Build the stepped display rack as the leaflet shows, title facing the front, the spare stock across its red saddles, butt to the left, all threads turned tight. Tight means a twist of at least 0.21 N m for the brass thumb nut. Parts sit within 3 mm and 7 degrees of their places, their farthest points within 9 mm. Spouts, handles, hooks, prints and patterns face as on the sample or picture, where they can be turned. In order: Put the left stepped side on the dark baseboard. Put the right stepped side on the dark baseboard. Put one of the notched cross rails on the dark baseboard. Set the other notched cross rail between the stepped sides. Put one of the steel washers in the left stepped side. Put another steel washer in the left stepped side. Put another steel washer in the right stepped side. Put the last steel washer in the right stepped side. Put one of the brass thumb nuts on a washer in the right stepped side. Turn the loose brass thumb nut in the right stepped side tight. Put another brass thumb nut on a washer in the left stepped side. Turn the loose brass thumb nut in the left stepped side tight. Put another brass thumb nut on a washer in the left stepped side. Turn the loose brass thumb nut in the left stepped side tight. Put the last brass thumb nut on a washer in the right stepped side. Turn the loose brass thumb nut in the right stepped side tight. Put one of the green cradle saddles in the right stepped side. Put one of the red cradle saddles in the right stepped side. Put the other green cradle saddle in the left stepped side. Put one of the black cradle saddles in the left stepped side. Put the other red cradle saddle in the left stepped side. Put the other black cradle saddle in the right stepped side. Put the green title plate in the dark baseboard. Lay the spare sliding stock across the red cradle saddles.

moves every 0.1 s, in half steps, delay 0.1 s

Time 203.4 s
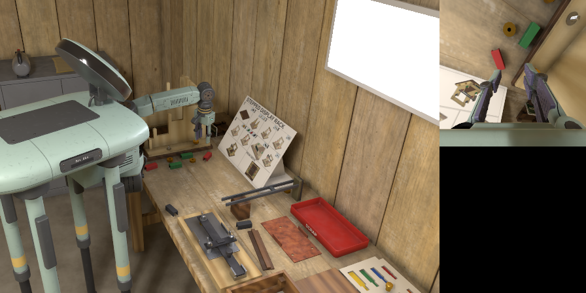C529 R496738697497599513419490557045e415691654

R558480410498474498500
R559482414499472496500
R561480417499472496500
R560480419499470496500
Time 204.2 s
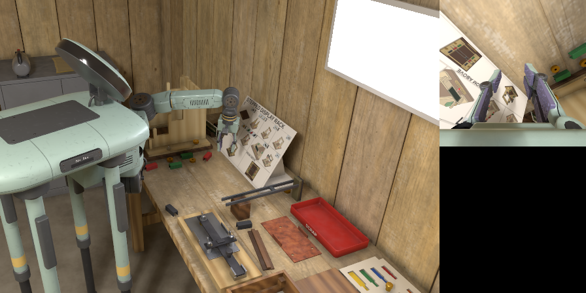C529 R522729660497599512402494519045e435682652

R554484411498478498500
R554486411499480496500
R556490412501480496500
R561496415500480498500
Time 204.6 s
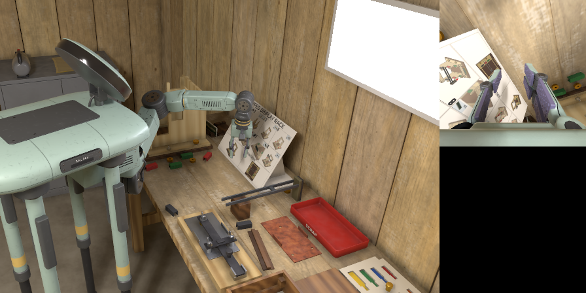C529 R534725641496599512400496501045e448677648

R567502418500480498500
R573512428501478496500
R580524441503474497500
R581536464503474497500
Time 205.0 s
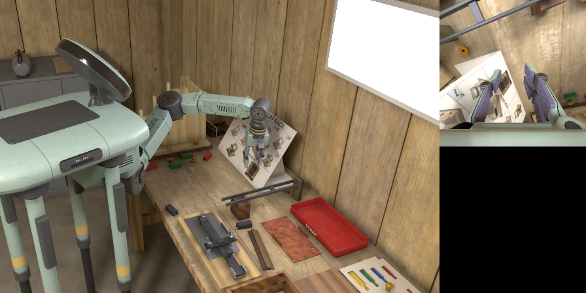C529 R549726623496599512401498485045e465675642

R578542482501476496500
R558536496500482498500
R536524504500490498500
R518512504500496498500
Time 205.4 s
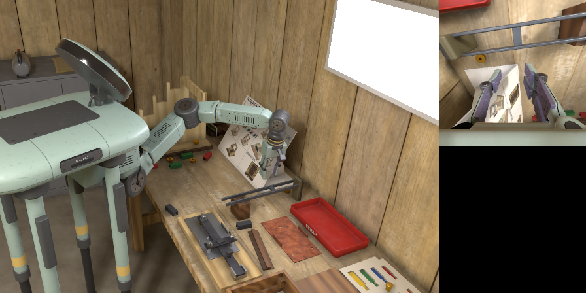C529 R565734618494599513405499468045e481680634

hold
hold
hold
hold
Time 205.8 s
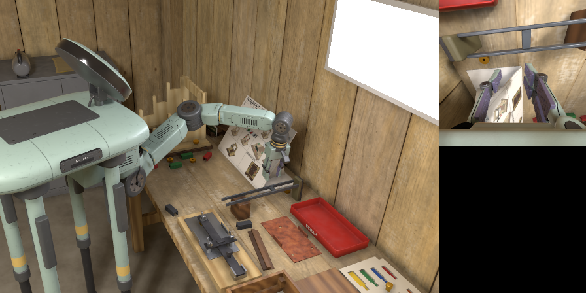C529 R567735619495599513406500466045e483681633

R511506504500500498495
R526512512
R543522519500498500500
R556530524
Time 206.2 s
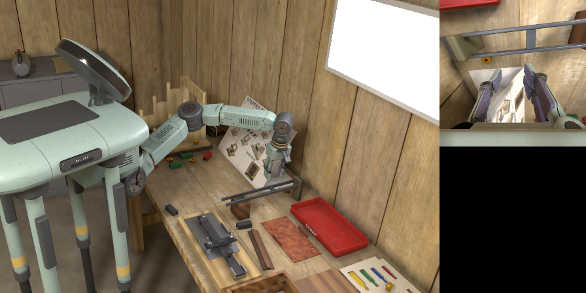C529 R569736620496599513406501466041e484682632

R562534526498498500500
R560530525
R548524523
R535518516
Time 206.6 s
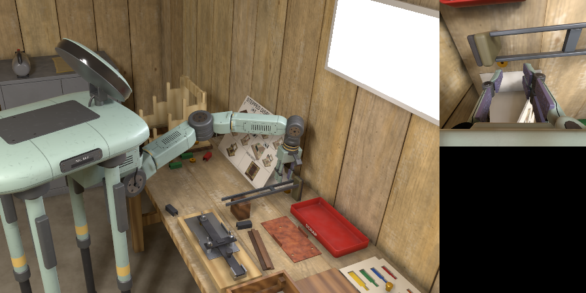C529 R582743625495599511407499464040e495689625

R519508508
hold
R500500500
hold
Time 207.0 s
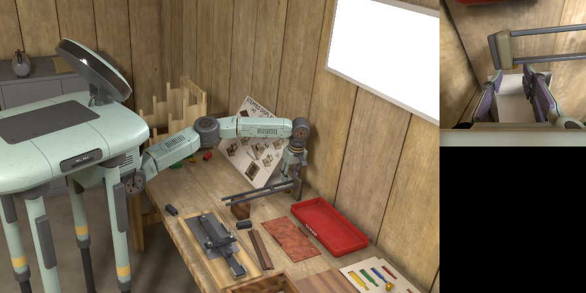C529 R586745627495599512407500464040e499691621

R502502500500498500497
R502512500
R500526500500500500500
R500540502
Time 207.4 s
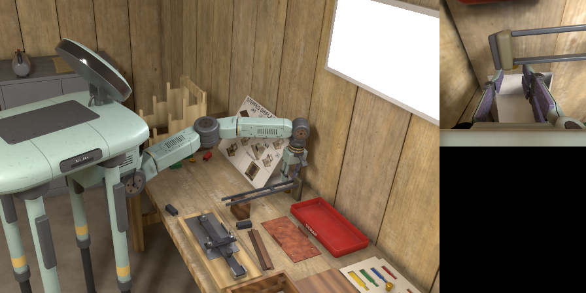C529 R587746627495599512407500464037e499692621

R500546502
R500542502
R500532502
R500522500
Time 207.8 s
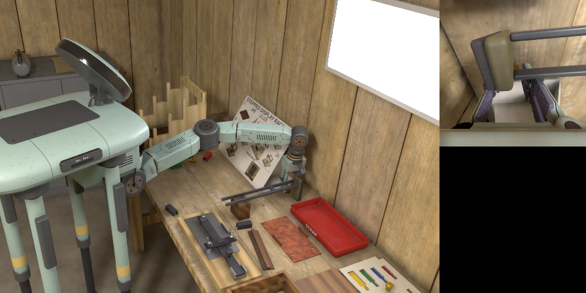C529 R587755628495599512407500464037e499696623

R500518500
hold
hold
hold
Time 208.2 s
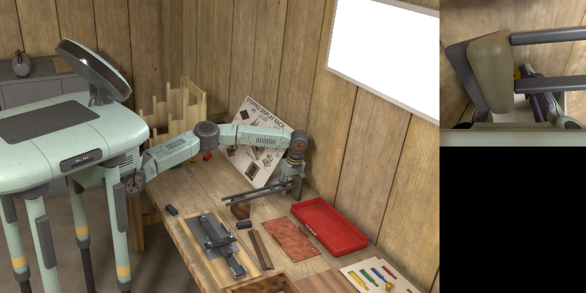C529 R587759628495599512407500464037e499698623

R500500500500500500484
hold
hold
hold
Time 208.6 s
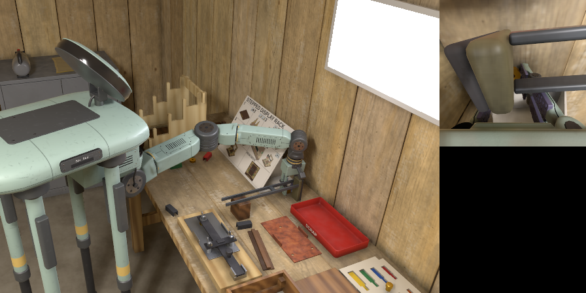C529 R587759628496599512407500464029e499698623

hold
hold
R500500500500500500490
hold
hold
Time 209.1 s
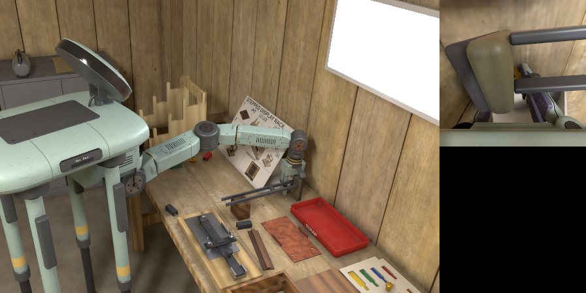C529 R587759628496599512407500464028e499698623

hold
hold
R500486498
R500470498
R500452498
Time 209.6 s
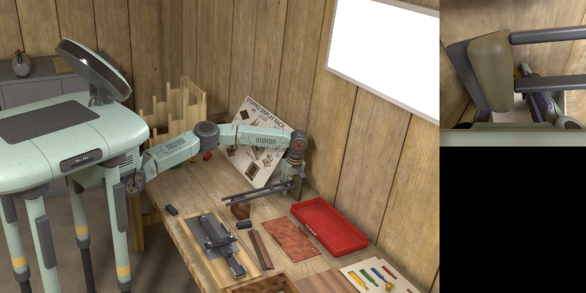C529 R587758628495599512407500464027e499697623

R498440498
R485434493
R470434485
R456434478
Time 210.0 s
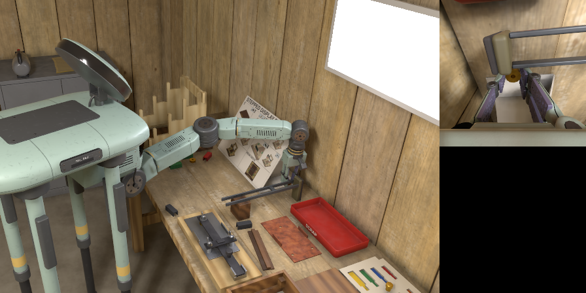C529 R586746627496599512407500464027e498691622

R445436472
R437436470
R439438471
R446450476498494502500
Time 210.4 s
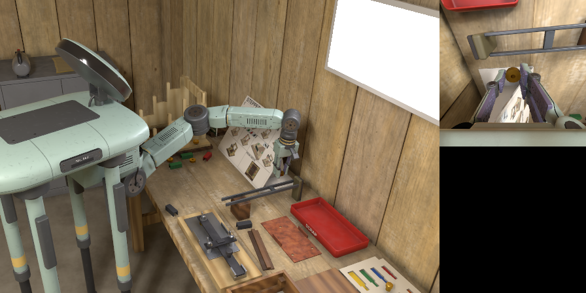C529 R574732621496599513407501464027e488681629

R455464482500486502500
R454472486500476502500
R448478487498468502500
R443480488498464500500
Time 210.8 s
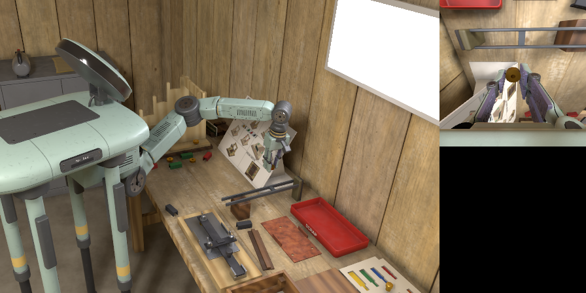C529 R564723617495599512411501455027e480675632

R443482488500462502500e460484516
R441482487500462502500e463496521
R439480487500464502500e459494520
R439482489498464502500
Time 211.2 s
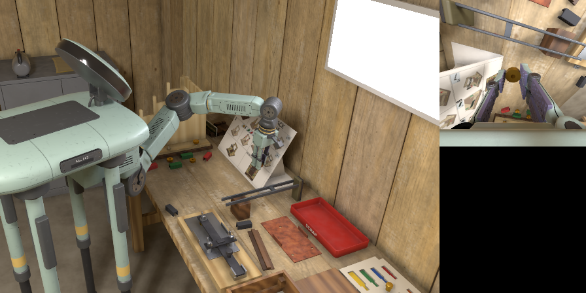C529 R551719614492599510426501433027e471671636

R441482487498462502500e459494518
R443484488500464500500e463506521
R443486488500464500500e459500518
R443486490500464502500
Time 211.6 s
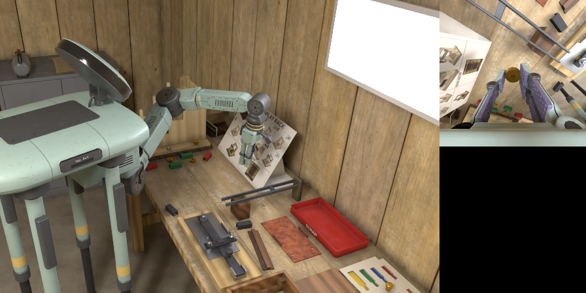C529 R538715611490599507447501415027e462670640

R441486487498464502500
R443490488498464502500e458504516
R441490489500464502500e459512518
R441492489500464502500e452500512
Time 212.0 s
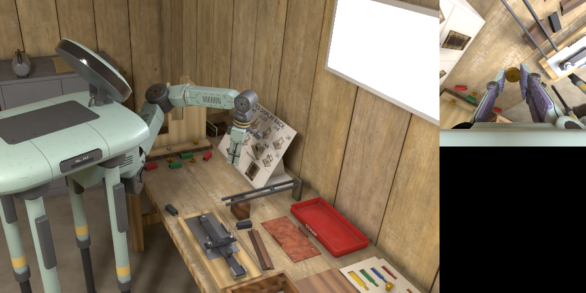C529 R526713609489599504472500404027e452669643

R441492489500464500500e446488505
R453492490500470500500e454490503
R467494493500478502500e472502506
R482498496500488502500e491508506
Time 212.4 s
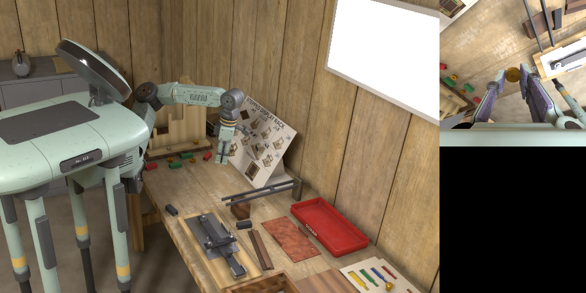C529 R513711606488599501497501400027e441668645

hold
hold
hold
B500501501
B501504502
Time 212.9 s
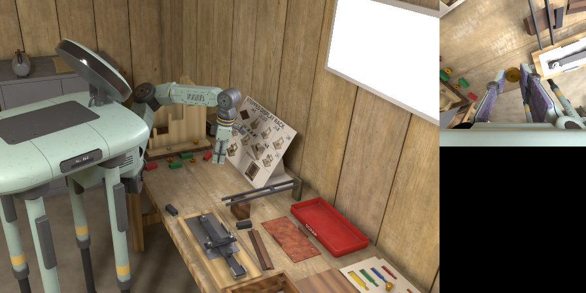C529 R511711606487599500502501400027e440669645

R500498502 B502508504
R500498502498500500500 B504512506
B505516508
B505520509
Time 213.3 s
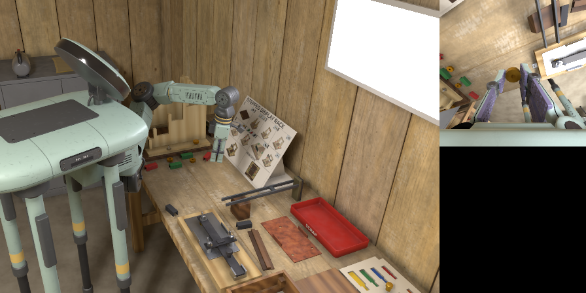C529 R509710610487599500503500400027e437669649

B506524511
B507528513
B508531515
B509534517
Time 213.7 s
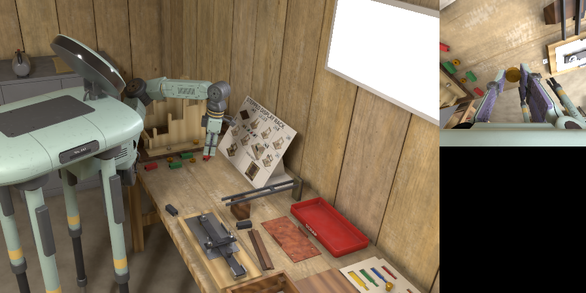C529 R501710623488599499507500400027e428669659

B510536518
B510539519
B511541520
B511542520
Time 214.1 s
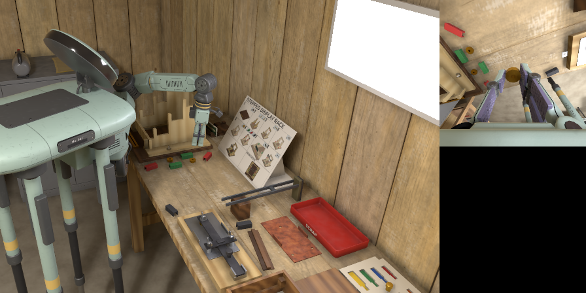C529 R488710643488599498512500401027e412669675

B511543521
B511545522
B512545522
B512545521
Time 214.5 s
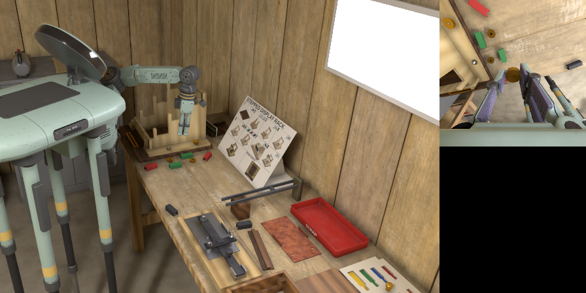C529 R470710665488599498518500402027e393669693

B511544521
R500500498 B511543521
B511542521
B511540519
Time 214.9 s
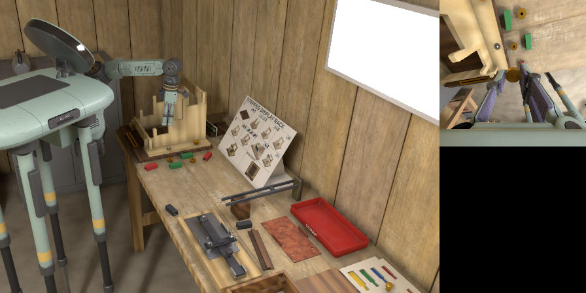C529 R451710687488599497525500403027e372669710

B510538518
B509535517
B509534517
B508531515
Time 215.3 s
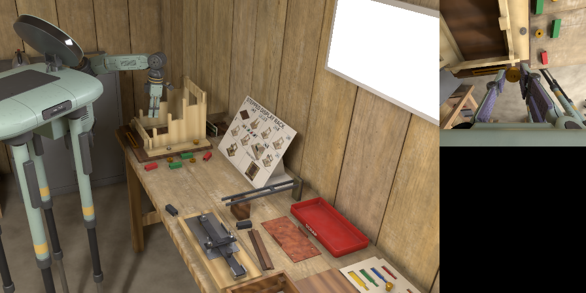C529 R433711705488599496530500405027e353669724

B507527513
B506523511
B505519509
B504516508
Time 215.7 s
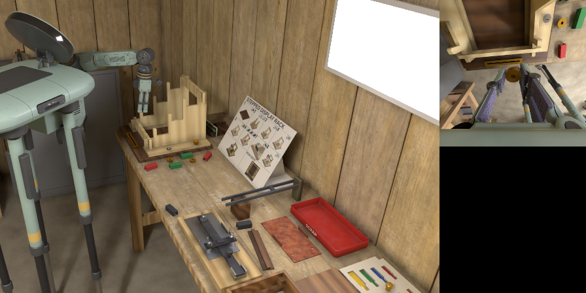C529 R419710718489599495534500406027e339669733

B503512506
B502508504
hold
hold
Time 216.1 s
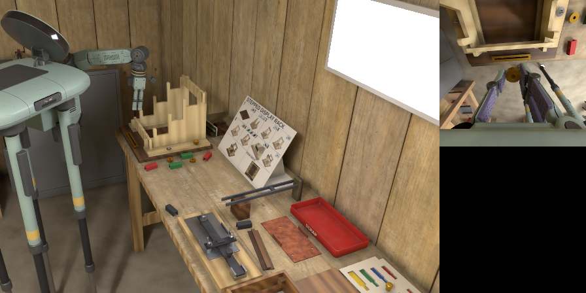C529 R413710723489599495536500407027e332669737

hold
hold
hold
R497502514500496500500
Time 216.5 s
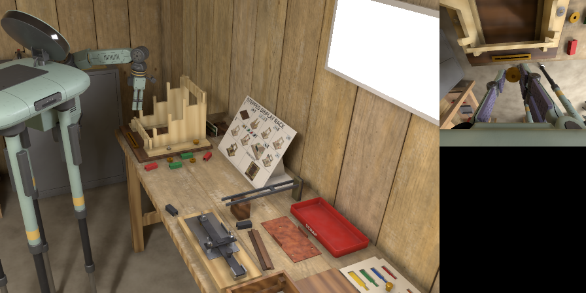C529 R413711723488599495536500407027e332669737

R495506532500490500500
R493510550500478500500
R491512561500468500500
R490510565500464500500
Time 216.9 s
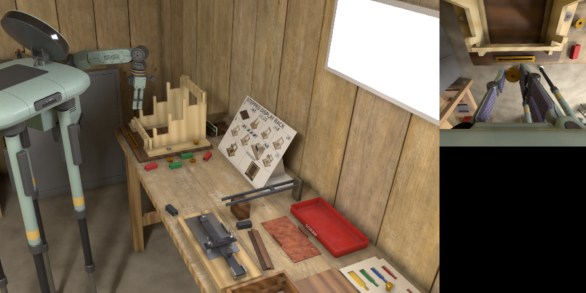C529 R412712729489599494543500410027e331670737

R492508564502464500500
R493508570502462500500
R494506576500462500500
R496506585500462500500
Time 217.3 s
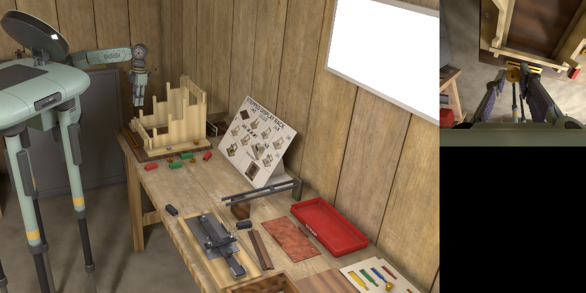C529 R410714744491599491567500425027e328670737

R501508590502462500500
R512512588502462500500
R520514580502464500500
R528518569502462500500
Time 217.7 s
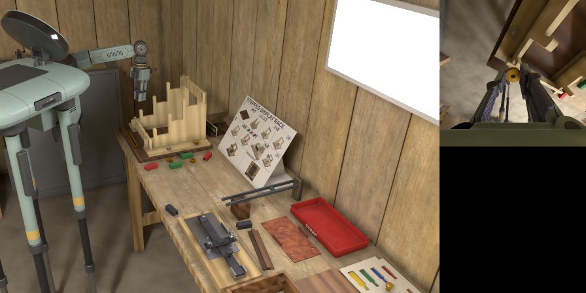C529 R411716763493599488585500448027e332672738

R535520557502462498500
R541522546502462498500
R545522536502464500500
R549524531502462500500
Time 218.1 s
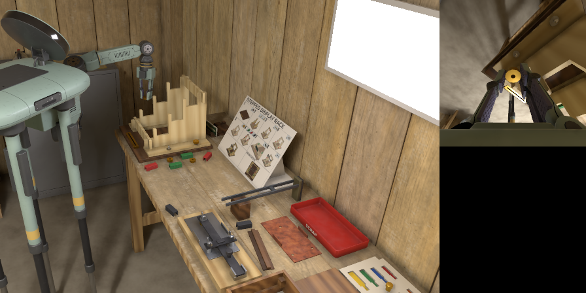C529 R417720776497599487596500474027e341675741

R550524525502462498500
R553524521500462498500
R554526518500462500500
R554528516500462500500
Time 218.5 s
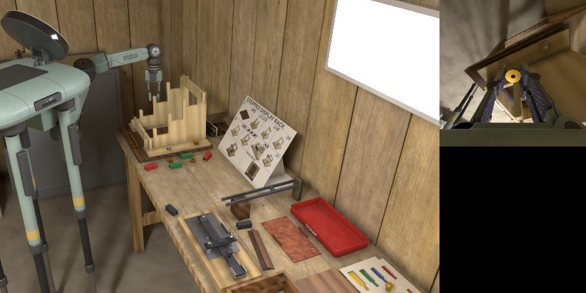C529 R428725782500599487600500502027e352678743

R552526513502462498500
R551526511502464498500
R551526509500462500500
R551528509500462500500
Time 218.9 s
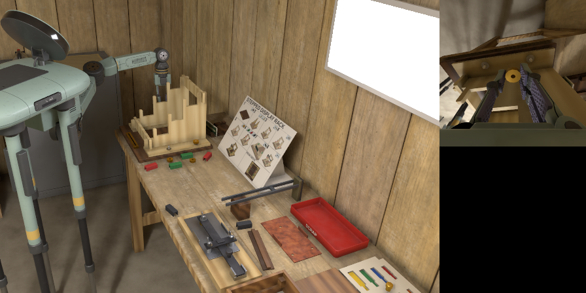C529 R439731785504599488595500530027e362681743

R547528508502464500500
R538526506502468500500
R528520504500472498500
R514512501500484498500
